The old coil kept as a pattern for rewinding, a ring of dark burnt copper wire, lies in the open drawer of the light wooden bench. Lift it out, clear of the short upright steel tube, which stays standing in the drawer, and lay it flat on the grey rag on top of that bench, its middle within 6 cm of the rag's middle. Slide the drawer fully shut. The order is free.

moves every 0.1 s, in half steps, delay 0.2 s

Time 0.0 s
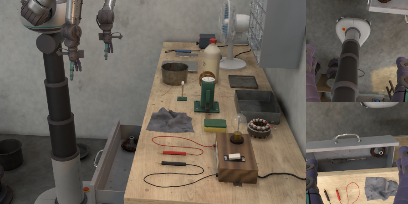C526 R419640596500600500509500600083t500450596i508549597m492549597e422543609 L446639653500600500491500400083t500550596i508451597m492451597e445569702

hold
R500502500 L500502500
R500510500e500510500 L500510500e500510500
R500522500e498522499 L500522500e500522500
R499532502e497532498 L500532500e499534502
R497540500e503542502 L500540500e500540500
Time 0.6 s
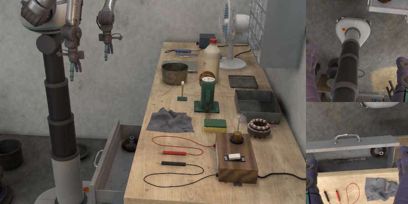C526 R419642596500600500509500600083t500450596i508549597m492549597e422544609 L446641653500600500491500400083t500550596i508451597m492451597e445570702

R498550499e514554511 L499548502e501546498
R500552500e515556509 L499552502e501548498
R500546500e506548505 L500546500e501544498
R500540500e500542500 L498540499e500542500
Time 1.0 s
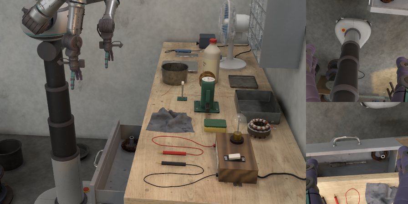C526 R419651596500600500509500600083t500450596i508549597m492549597e423553610 L446651654500600500491500400083t500550596i508451597m492451597e445579702

R499540502e500540500 L498540499e500542500
R499538502e498538499 L500538500e500540500
R500538500e497536498 L500536500e500538500
R500540500e498540499 L500538500e500538500
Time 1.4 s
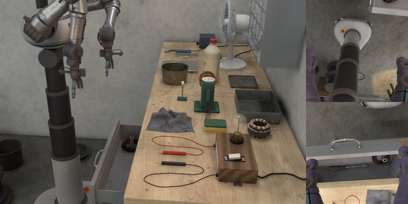C526 R419661596500600500509500600083t500450596i508549597m492549597e424563611 L446660653500600500491500400083t500550596i508451597m492451597e445588702

R500542500e502544501 L499542502e500542500
R499540502e499540502 L499540502e500540500
R499540502e497540500 L500540500e500542500
R498542499e500544500 L500544500e500544500
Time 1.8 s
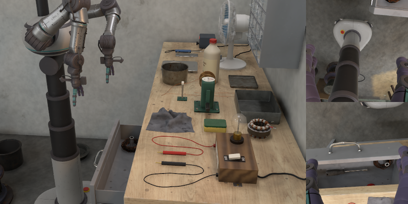C526 R419670596500600500509500600083t500450596i508549597m492549597e424572611 L446669653500600500491500400083t500550596i508451597m492451597e445597702

R498542499e500542500 L500544500e500544500
R500542500e500542500 L500542500e500542500
R500542500e498542499 L500540500e500542500
R500542500e500544500 L497542500e500544500
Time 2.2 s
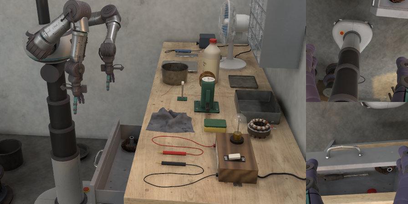C526 R419679596500600500509500600083t500450596i508549597m492549597e424581611 L446678653500600500491500400083t500550596i508451597m492451597e445606702

R500542500e500542500 L497542500e500542500
R499538502e495536496 L500538500e500540500
R499530502e485526491 L500530500e499534502
R500518500e485516491 L500518500e499524502
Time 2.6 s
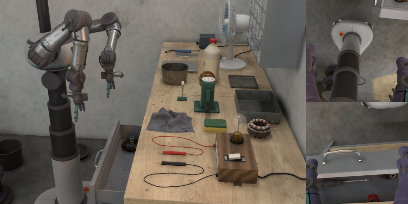C526 R419688596500600500509500600083t500450596i508549597m492549597e424590611 L446687653500600500491500400083t500550596i508451597m492451597e445615702

R500508500e492508497 L500508500
hold
hold
hold
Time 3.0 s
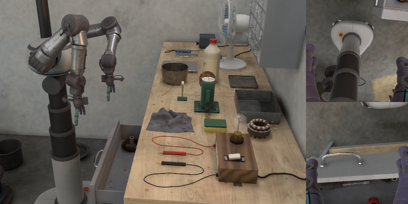C526 R419691596500600500509500600083t500450596i508549597m492549597e421594609 L446690653500600500491500400083t500550596i508451597m492451597e445621702

hold
Rt500492496i500508496m500508496
Rt500489493i500513493m500513493
Rt500491494i500511494m500511494
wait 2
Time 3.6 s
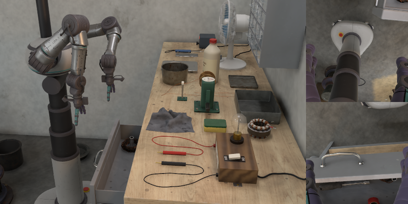C526 R419691596500600500509500600083t500444593i508555594m492555594e421594609 L446690653500600500491500400083t500550596i508451597m492451597e445621702

hold
hold
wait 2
R503500502502506501500
R509502505504516501500
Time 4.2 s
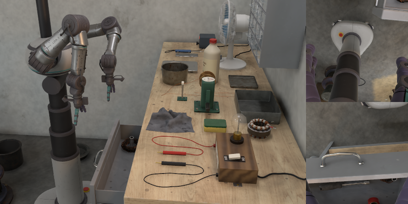C526 R419691596500600500509500600083t500439589i508561590m492561590e421594609 L446690653500600500491500400083t500550596i508451597m492451597e445621702

R521504509506528499500e494502478
R530508513507540501500e516510518
R538510520508552503500e533520551
R543510523510562503500
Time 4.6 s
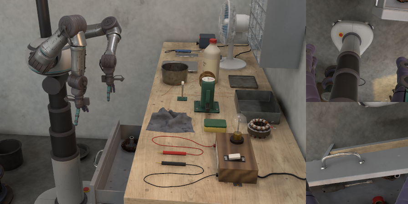C526 R421692597500600503521497598083t500439589i508561590m492561590e420594605 L446690653500600500491500400083t500550596i508451597m492451597e445621702

R546510523513566503500
R544512522513566503500
R546512523512566504500
R547512521513568503500
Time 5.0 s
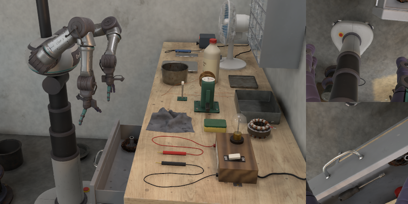C526 R430694602500599510559492580083t500439589i508561590m492561590e427599616 L446690653500600500491500400083t500550596i508451597m492451597e445621702

R547512521512568501500
R546510523512566501500
R546510523513566503500
R546512523513566503500
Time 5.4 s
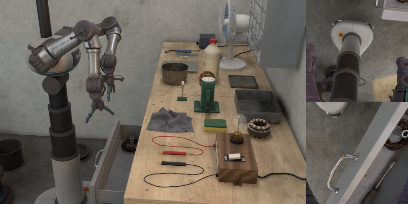C526 R440697607505598518590488541083t500439589i508561590m492561590e430604621 L446690653500600500491500400083t500550596i508451597m492451597e445621702

R546512523512566504500
R546512523512566504500
R546512523512566501500e506512502
R546512523512566501500
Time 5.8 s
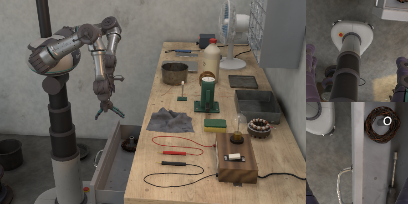C526 R450699612512597523599489493083t500439589i508561590m492561590e432608623 L446690653500600500491500400083t500550596i508451597m492451597e445621702

R546510523513566503500
R543510523512564504500
R538510520510558503500e505510494
R532508517509548502500e504506485
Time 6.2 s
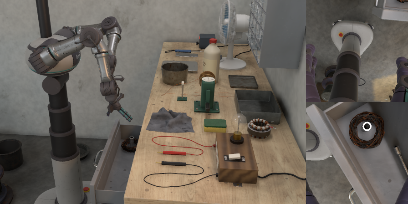C526 R460702617522595523584494446083t500439589i508561590m492561590e434611624 L446690653500600500491500400083t500550596i508451597m492451597e445621702

R523504513504534501500
R514502508503520500500
hold
R502500501
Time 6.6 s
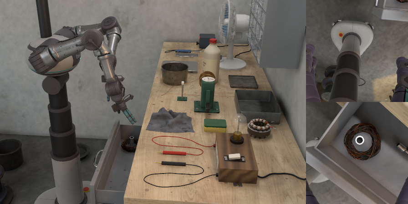C526 R468704621527594520560499420083t500439589i508561590m492561590e435613624 L446690653500600500491500400083t500550596i508451597m492451597e445621702

R500500500500500500500
hold
R500500500
R501508498
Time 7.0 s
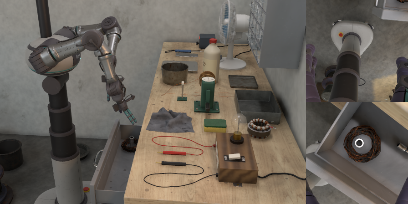C526 R468704621528594519557500418083t500439589i508561590m492561590e435613624 L446691653500600500491500400083t500550596i508451597m492451597e445621702

R503518500
R506536499
R508552499
R510568497
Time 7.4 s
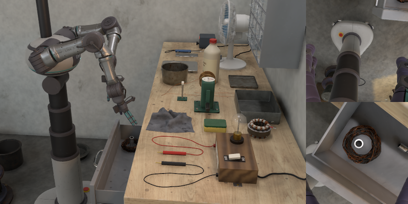C526 R469707621528594519557500418083t500439589i508561590m492561590e436615624 L446690653500600500491500400083t500550596i508451597m492451597e445621702

R510574497
R510572497
R508564499
R507556501
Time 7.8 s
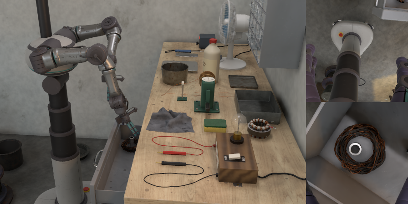C526 R471722621528594520557500418083t500439589i508561590m492561590e439628621 L446691653500600500491500400083t500550596i508451597m492451597e445621702

R506548499
R503542500
R501536498
R501528498
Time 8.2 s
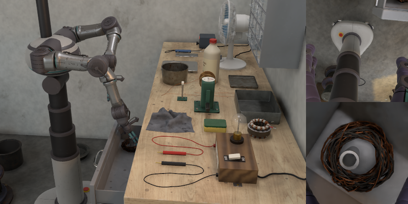C526 R472733621528594520557500418083t500439589i508561590m492561590e439641620 L446690653500600500491500400083t500550596i508451597m492451597e445621702

R500520500
R499512502
hold
hold
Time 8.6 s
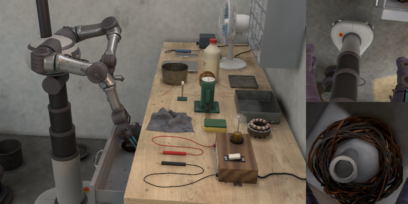C526 R473739620528594519557500418083t500439589i508561590m492561590e438648620 L446691653500600500491500400083t500550596i508451597m492451597e445621702

hold
Rt500514507i500484507m500484507
Rt500516507i500483507m500483507
hold
Rt500503502m500497502
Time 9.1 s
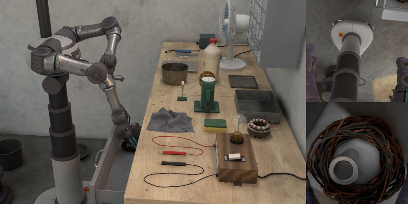C526 R473739621528594519557500418083t500446593i508554594m492554594e438649620 L446691653500600500491500400083t500550596i508451597m492451597e445621702

Rt500512505i500493503m500491504
Rt500522506i500487504m500483505
Rt500530505i500481504m500476505
Rt500529505i500480504
R500496500m500479505
R500484500i500480504
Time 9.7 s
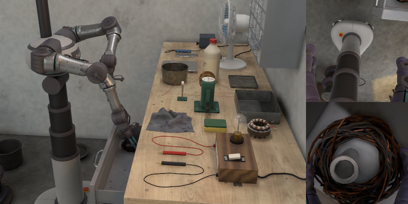C526 R472739621528594519557500418083t500449595i508549596m492550596e438649620 L446690653500600500491500400083t500550596i508451597m492451597e445621702

R500468500
R500450500
R500440500
R500436500
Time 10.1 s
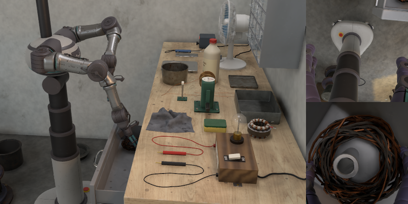C526 R473736621528594519557500418083t500449595i508548596m492550595e438645620 L446691653500600500491500400083t500550596i508451597m492451597e445621702

R497430500
R492422501
R489414501500502500500
R494406501500504500500
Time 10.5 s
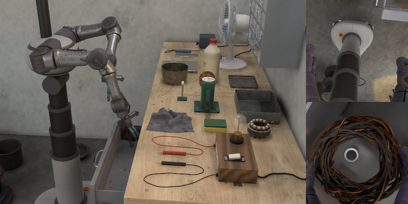C526 R473722621528594519557500418083t500449595i508548596m492550595e439631621 L446691653500600500491500400083t500550596i508451597m492451597e445621702

R497414500501512496500
R497432500502524491500
R497446500503534490500e478450493
R499452502504536488500e479456501
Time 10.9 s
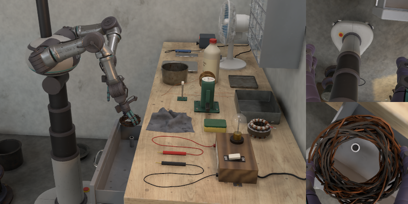C526 R471703621531593518553499415083t500449595i508548596m492550595e435614624 L446691653500600500491500400083t500550596i508451597m492451597e445621702

R500456500503536487500e479464514
R506460499501536488500
R518464496503536490500
R537466491503534490500
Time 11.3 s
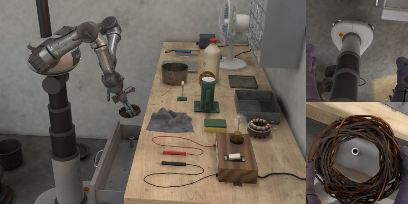C526 R471693621543590511530498405083t500449595i508548596m492550595e430604625 L446691653500600500491500400083t500550596i508451597m492451597e445621702

R561476484501530488500
R584494477502524491500
R599506473501522493500
R602508470501520493500
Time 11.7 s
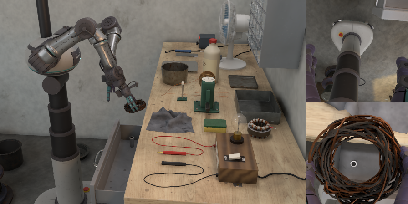C526 R479686619551586501505498400083t500449595i508548596m492550595e429602626 L446690653500600500491500400083t500550596i508451597m492451597e445621702

R595508473501518493500
R585506475501518493500
R566504480502514494500
R543504488501508496500
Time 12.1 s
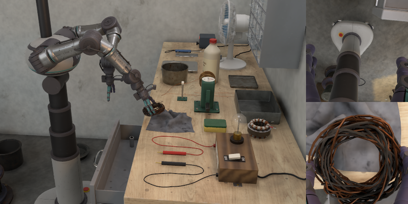C526 R501688613555583493490499401083t500449595i508548596m492550595e435615613 L446691653500600500491500400083t500550596i508451597m492451597e445621702

R523502493500504497500
hold
hold
Rt500527504i500479504m500478505
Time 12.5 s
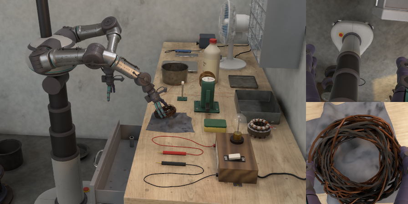C526 R511689609556582490482500402083t500449595i508548596m492550595e438627611 L446691653500600500491500400083t500550596i508451597m492451597e445621702

hold
hold
R500508500
R500518500
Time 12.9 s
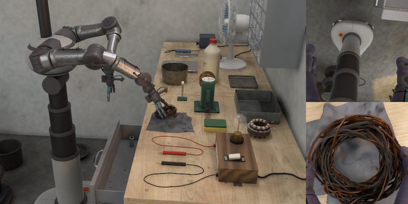C526 R511689609557582490482500402083t500450595i508548596m492550596e438627611 L446691653500600500491500400083t500550596i508451597m492451597e445621702

R499530502
R499536502
R498534499
R498526499
